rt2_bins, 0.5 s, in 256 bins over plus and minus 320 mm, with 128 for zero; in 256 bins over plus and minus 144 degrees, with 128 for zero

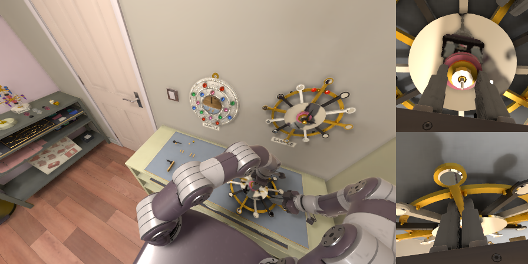R 411 -238 848, 17 55 -82, -95 30 1, 8. L 445 -131 869, 0 0 -100, -100 -5 0, 39. Base. Camera 17 31 1609, 64 29 -71, 41 -91 0

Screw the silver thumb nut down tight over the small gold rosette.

0 128 128 128 128 128 128 255 128 128 128 128 128 127 255 128 128 128
